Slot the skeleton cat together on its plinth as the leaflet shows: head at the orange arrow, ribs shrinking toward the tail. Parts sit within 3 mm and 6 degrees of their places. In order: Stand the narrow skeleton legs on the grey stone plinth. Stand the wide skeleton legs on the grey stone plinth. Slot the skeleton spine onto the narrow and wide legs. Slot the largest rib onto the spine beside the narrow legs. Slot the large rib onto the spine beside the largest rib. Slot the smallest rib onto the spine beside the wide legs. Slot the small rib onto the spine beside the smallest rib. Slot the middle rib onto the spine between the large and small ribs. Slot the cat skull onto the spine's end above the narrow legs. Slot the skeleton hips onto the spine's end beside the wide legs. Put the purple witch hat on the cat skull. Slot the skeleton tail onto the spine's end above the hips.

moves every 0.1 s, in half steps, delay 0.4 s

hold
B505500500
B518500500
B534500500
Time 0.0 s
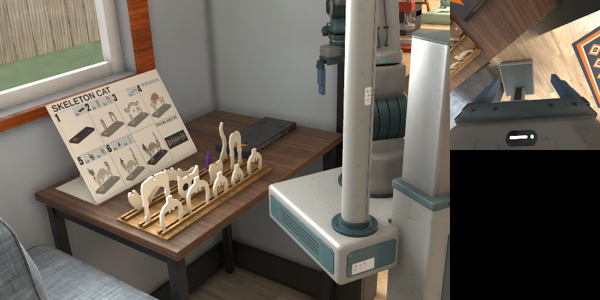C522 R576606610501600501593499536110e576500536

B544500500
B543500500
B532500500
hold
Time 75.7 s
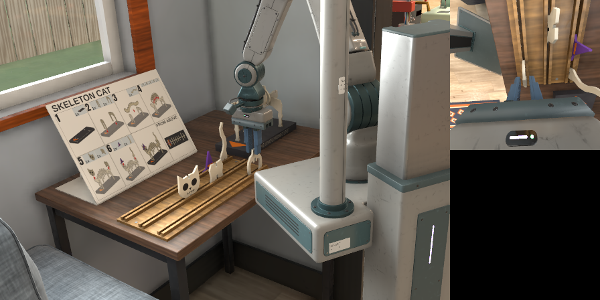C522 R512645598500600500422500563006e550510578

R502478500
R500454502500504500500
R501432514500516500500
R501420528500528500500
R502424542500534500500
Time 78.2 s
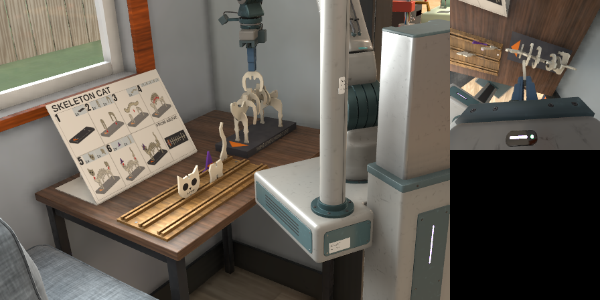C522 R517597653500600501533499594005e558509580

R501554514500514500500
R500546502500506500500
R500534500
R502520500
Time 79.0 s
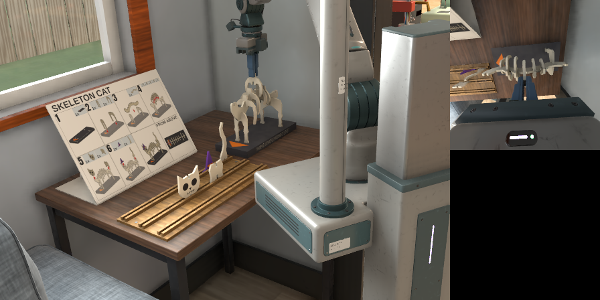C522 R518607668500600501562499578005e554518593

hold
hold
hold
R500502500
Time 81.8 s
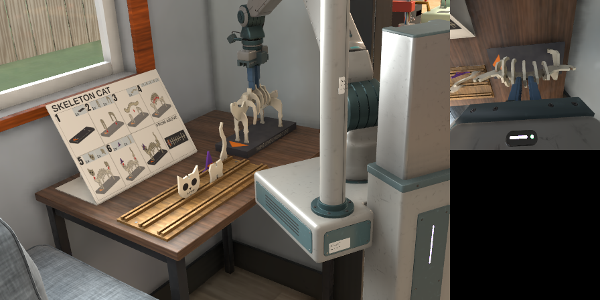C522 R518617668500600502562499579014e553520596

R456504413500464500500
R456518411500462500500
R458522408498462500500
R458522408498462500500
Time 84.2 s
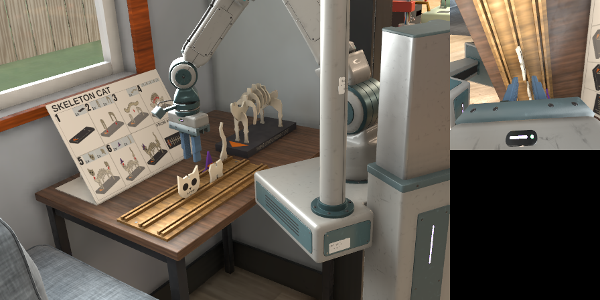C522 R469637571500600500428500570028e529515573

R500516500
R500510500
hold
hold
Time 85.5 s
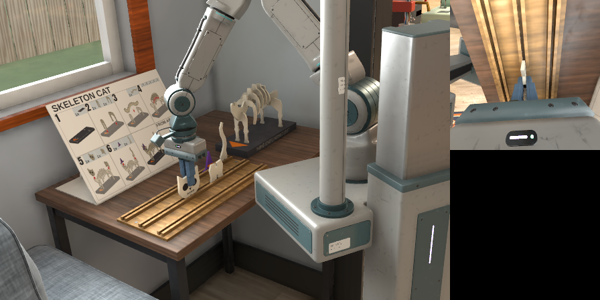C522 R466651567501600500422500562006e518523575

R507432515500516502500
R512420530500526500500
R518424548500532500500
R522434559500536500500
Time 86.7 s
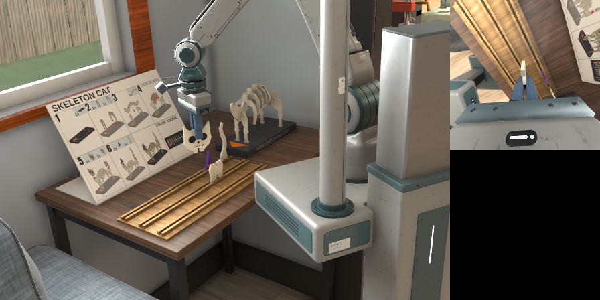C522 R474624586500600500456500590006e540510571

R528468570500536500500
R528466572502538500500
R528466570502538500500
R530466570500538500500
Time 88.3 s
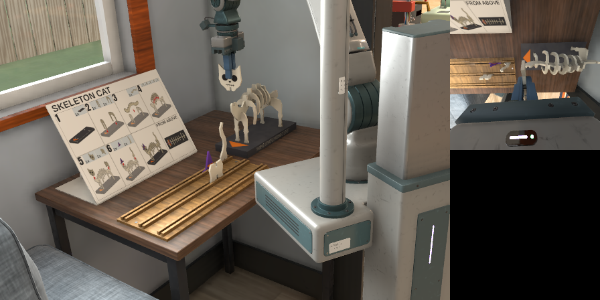C522 R500601643501600501558499581006e550511579

R500506500
hold
hold
hold
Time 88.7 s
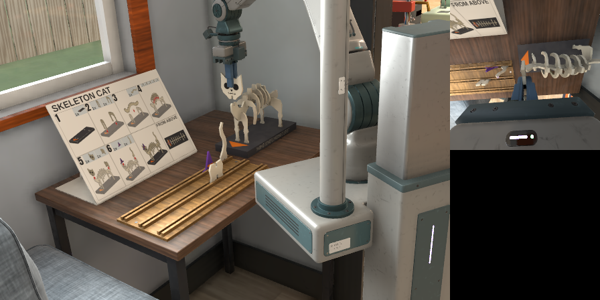C522 R500608645501600501562499579006e549512582

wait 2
R502502500
R502504500
R502508500500502500500
R500510500
R500512500
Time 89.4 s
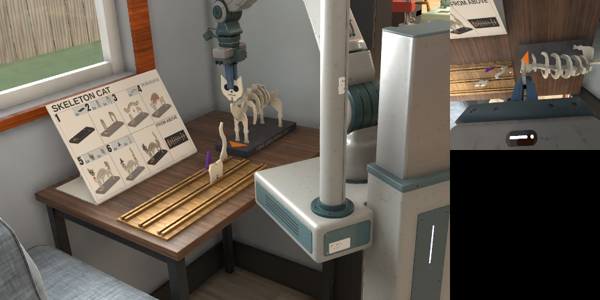C522 R500609645501600501562499579006e549512583

R500512500
R500512500
R500512500
R500512500
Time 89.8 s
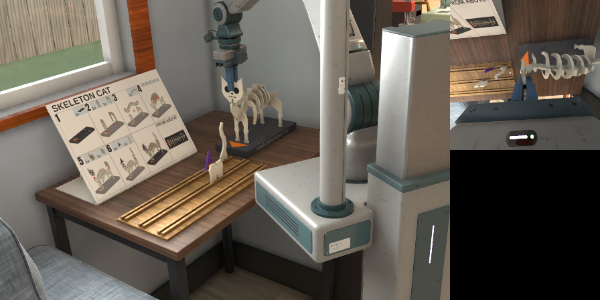C522 R500611645501600501562499578006e549513583

R502512500
R502510500
R500510500
R500510500
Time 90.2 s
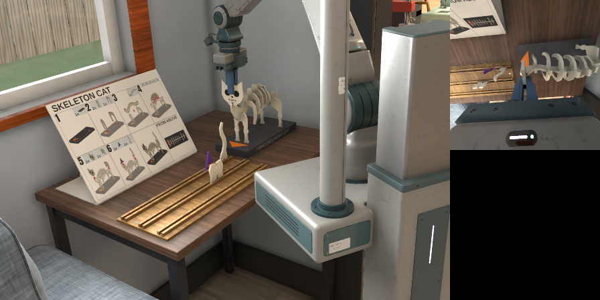C522 R500613645501600501562499578006e548513584

R500508500
hold
hold
R500502500500500500512
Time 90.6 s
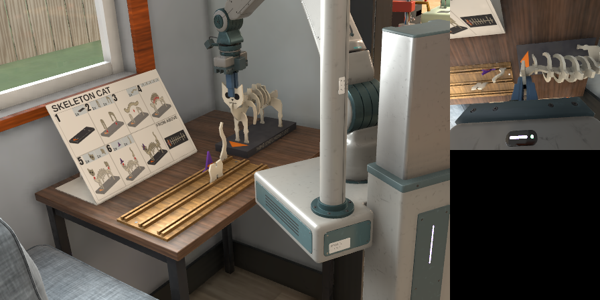C522 R500616645501600501562499578006e548514585

hold
hold
hold
R500486500
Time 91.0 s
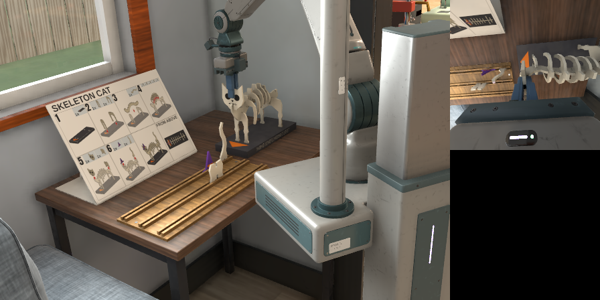C522 R500616645501600501562499578006e548514585

R500466500500498500500
R499448494500490500500
R494440481500478500500
R489452465500468500510
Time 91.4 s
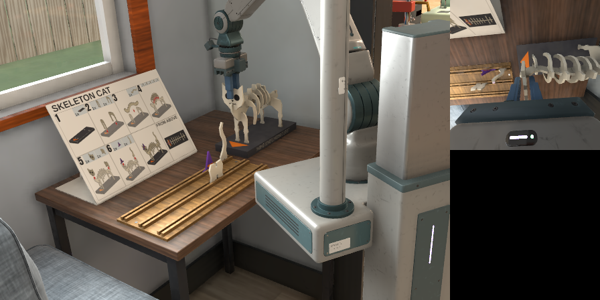C522 R500616645501600501562499578018e548514585

R487478454500464500500
R486504448500462500500
R486518448498462500500
R486524448498462500500
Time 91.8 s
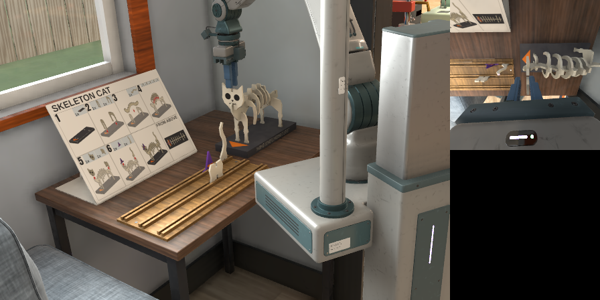C522 R499606642500600501554499584018e550511581

R486528448500464500500
R486530448500464500500
R486532448500462500500
R488532449498462500500
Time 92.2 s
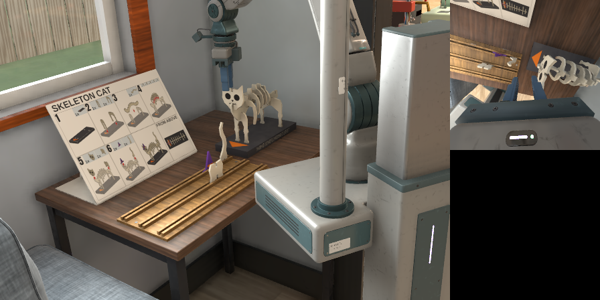C522 R496607632500600501528499596028e551509576

R488532449498462500500
R486532450500464500500
R486532448500464502500
R486532448500464500500
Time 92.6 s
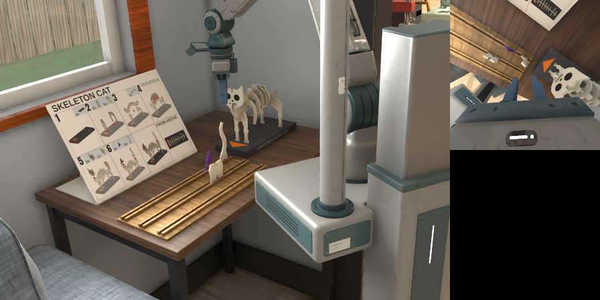C522 R493613621500600501501499600028e550508574

R488532449498462500500
R486536452498462500500
R486538452500462500500
R488542451500464500500
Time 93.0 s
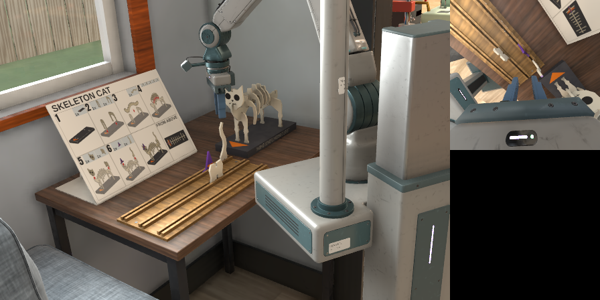C522 R490620610500600501474499597028e549508573

R488546451500464500500
R490554457500464500500
R490564461500464500500
R492566471498468500500
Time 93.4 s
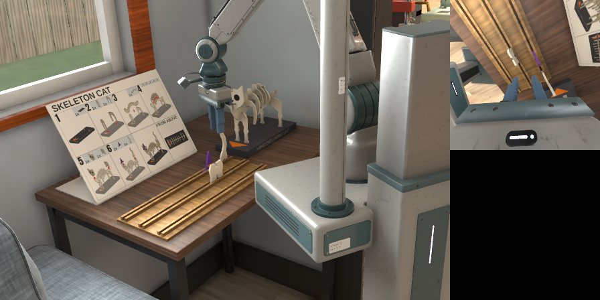C522 R487628600500600500449500586028e546509575

R497562482498476500500
R498550492500486502500
R500536498500494502500
R500524500
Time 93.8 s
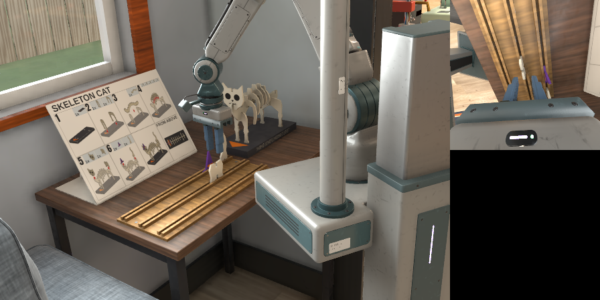C522 R484641591501600500428500569028e539513578

R502516502
R502510500
hold
hold
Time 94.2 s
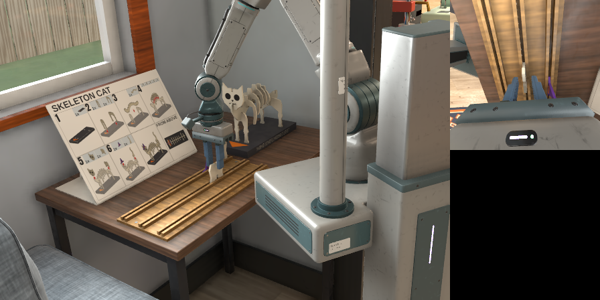C522 R484650589500600500422500562028e533519583

hold
R500498498500500500490
R502500498500500500472
R502500498
hold
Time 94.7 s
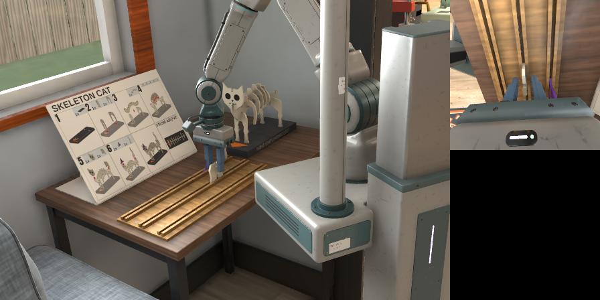C522 R484652590500600500422500563028e531520584

hold
R502496498
R500476500
R500452500
R500424500
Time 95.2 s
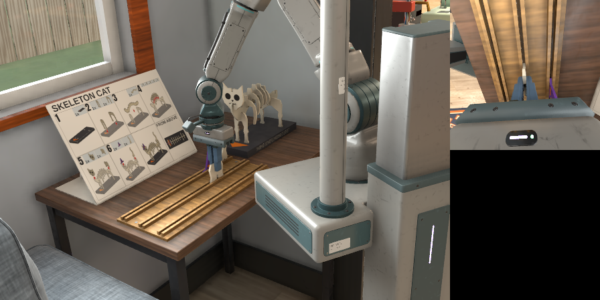C522 R484652589500600500422500562006e531520583

R500406500
R500392502
R498388502
R499388504500504500500
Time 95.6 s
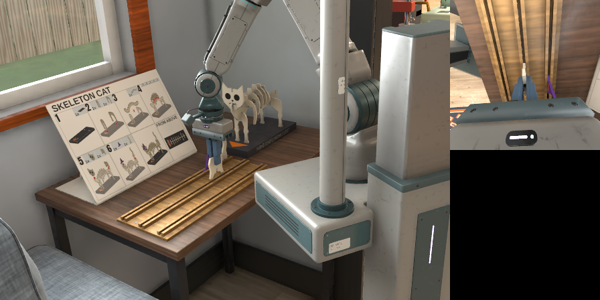C522 R484645589500600500422500562006e534517582

R504390511500510498500
R517402533500520498500
R528418560500528500500
R536440581500536500500
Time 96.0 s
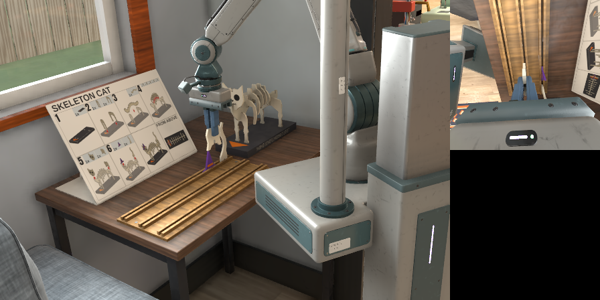C522 R484622589500600500422500563006e547508572

R542458592500538500500
R546472597500540500500
R548478597500540500500
R548482597500538500500
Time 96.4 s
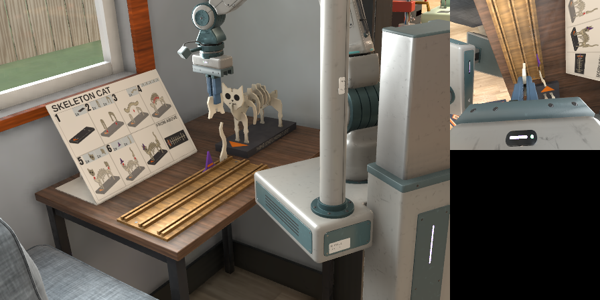C522 R488603598500600500433500575006e555503561

R548484597500538500500
R548484597502540500500
R547482595502540500500
R547482595502538500500
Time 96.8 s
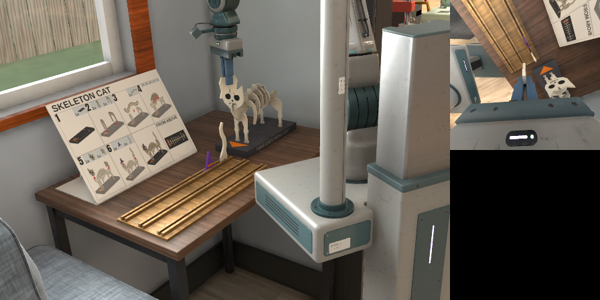C522 R498597617500600500457500591006e558503563

R548482597500538500500
R548482597500540500500
R548482597502540500500
R547484595502538500500
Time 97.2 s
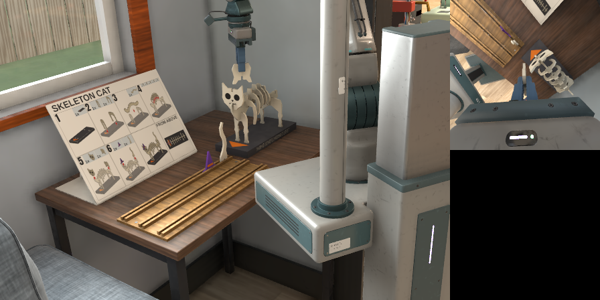C522 R509593637499600500485500599006e560505571

R547484595500538500500
R548484597500538500500
R548486597502540500500
R547496595502540500500
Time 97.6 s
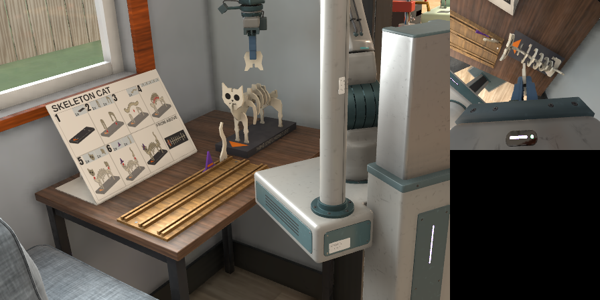C522 R519589657500600501514499599006e561510581

R544512591502538500500
R537546576500534500500
R527576556500530500500
R514592528502518500500
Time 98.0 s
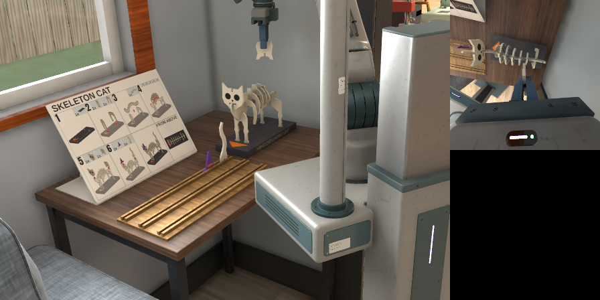C522 R530586677500600501541499591006e561517594

R506592509
R500580498
R500568498
R500550498
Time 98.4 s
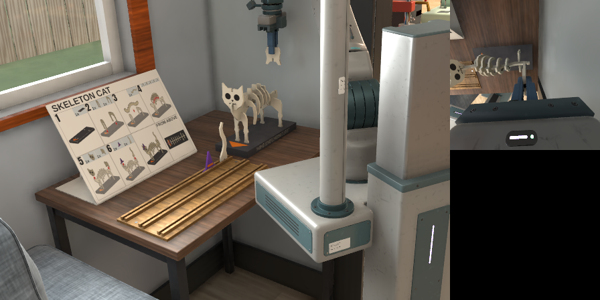C522 R537597692500600501562499579006e561528606

R500534498
R500520500
R500514500
hold
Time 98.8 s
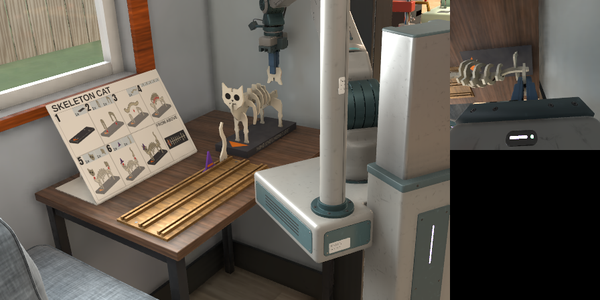C522 R537613692500600502562498578006e561532609

hold
hold
hold
hold
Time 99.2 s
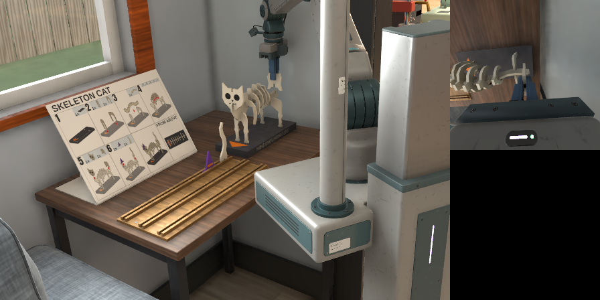C522 R537618692500600502562498578006e561533611

hold
R500502498
R500504498
R500508498
R500510500
R500512500
R500512500
R500512500
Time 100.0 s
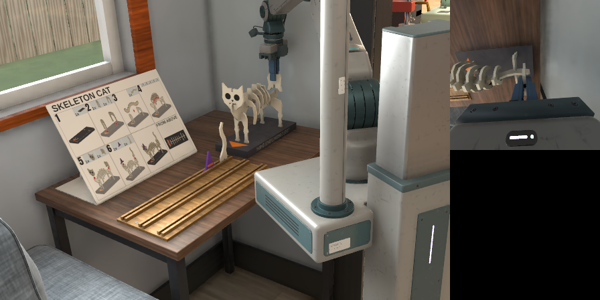C522 R537618692500600502562498578006e561533611

R500510500
R500512500
R500512500
R500512500
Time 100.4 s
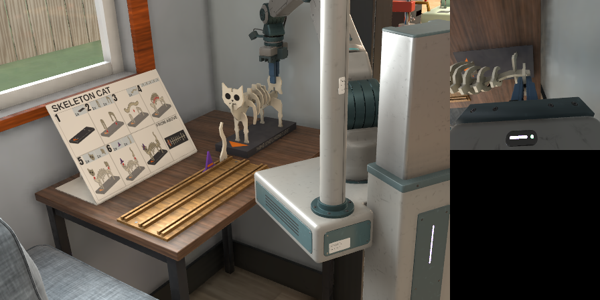C522 R537620692500600502562498578006e561534611

R500512500e507504505
R500512498
R502512500
R500508500
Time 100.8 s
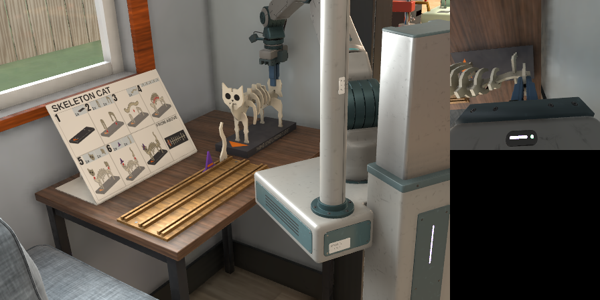C522 R537623692500600502562498578006e561534612

hold
hold
hold
R500500500500500500512
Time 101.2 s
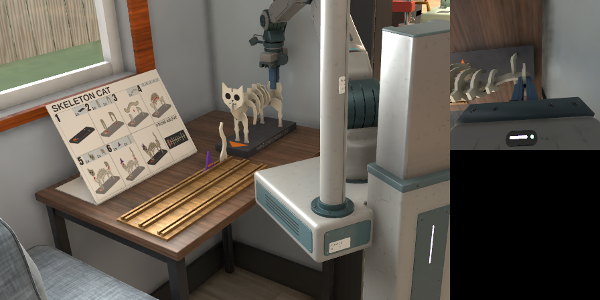C522 R537625692500600502562498579006e562535613

hold
hold
hold
R500488500
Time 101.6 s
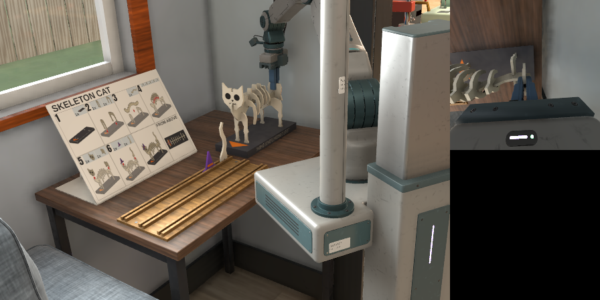C522 R537626692500600502562498579006e562535613

R500466500
R500438498500504500500
R496416493500510500500
R484412479500518500510
R466426454498528500500
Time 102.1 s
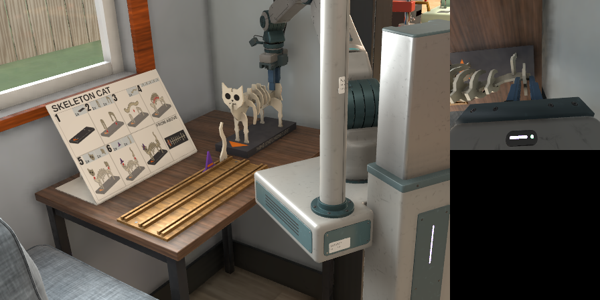C522 R537625692500600502562498579018e562535613

R454452434498536498500
R451472426500538498500
R448488423500538498500
R448496423498540500500
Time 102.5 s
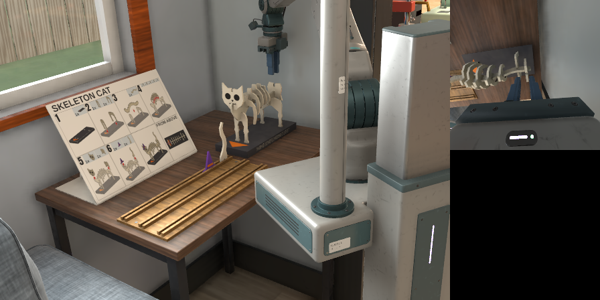C522 R536610690500600502567498574020e561529607

R448502423498540500500
R448502423498538500500
R448502423498538500500
R448502425498538500500
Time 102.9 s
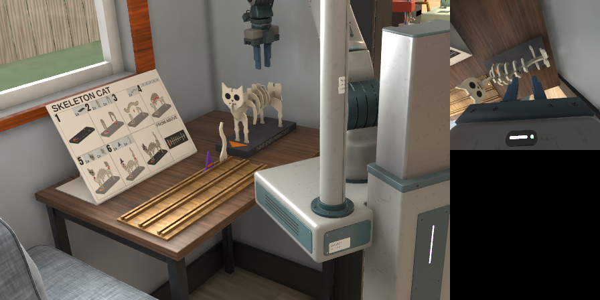C522 R525603675501600502585498553028e556519596

R448502423498538498500
R448502423500538498500
R448502423500540500500
R448502423498540500500
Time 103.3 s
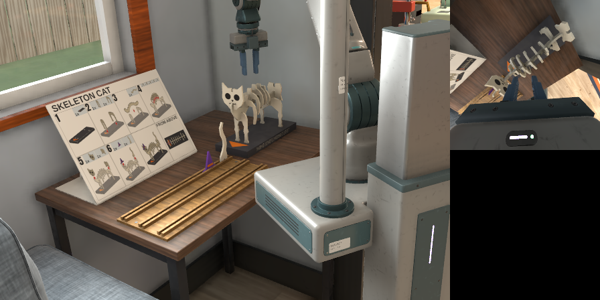C522 R514603659501600501596499527028e551513586

R448502423498538500500
R448502423500538500500
R448504423500538500500
R448506425500538500500
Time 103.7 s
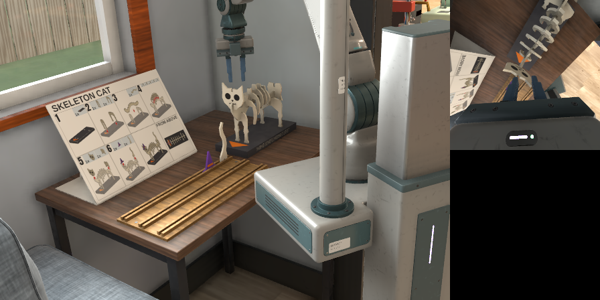C522 R503604643501600501600499499028e548510577

R448516425498540500500
R451530426498540500500
R459554437500536500500
R471580455500530500500
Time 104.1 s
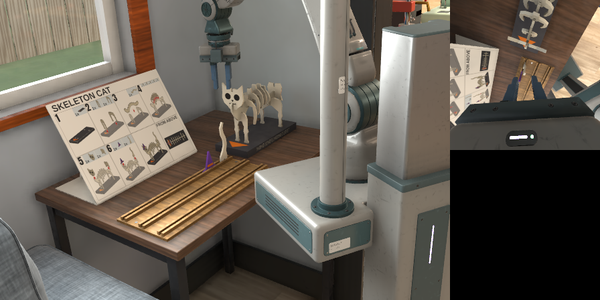C522 R491604627501600501596500471028e545507569

R483600475500522500500
R494608491
R502606498
R502600500e461538542
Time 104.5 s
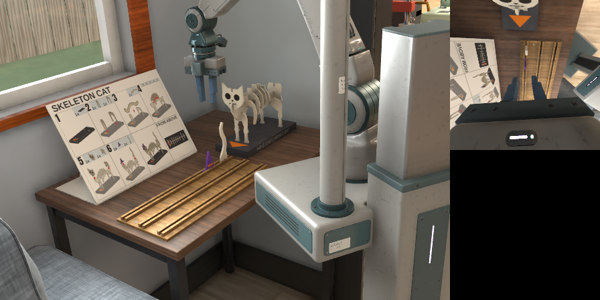C522 R481611612501600500584500445028e539508565

R502588500
R500572500
R502556498
R502540498
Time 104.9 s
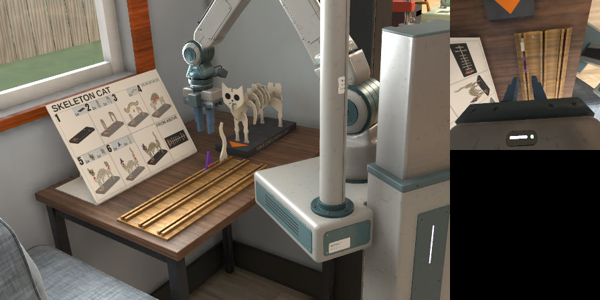C522 R478633609501600500578499438028e529514571

R500526500
R500516500
R500510500
hold
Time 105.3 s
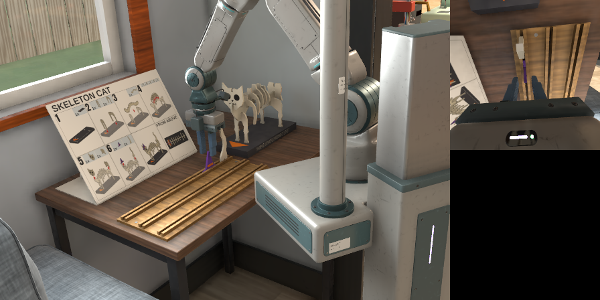C522 R478649609501600500578500438028e522521578

hold
hold
R500498502500500500472
hold
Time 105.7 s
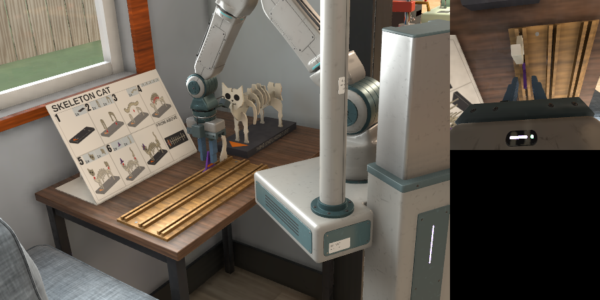C522 R478653609500600500578500438028e520524579

R500500500
hold
R500488500
R500468500
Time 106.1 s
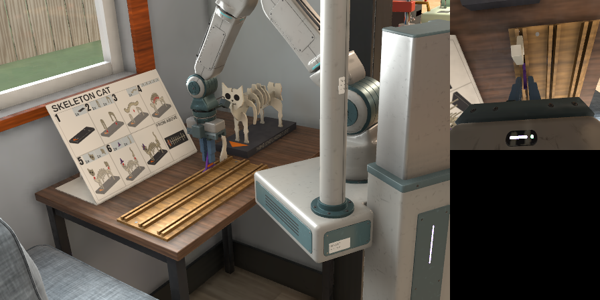C522 R479653609501600500578500438006e520524579

R500442500
R500418500
R501404504
R504398511
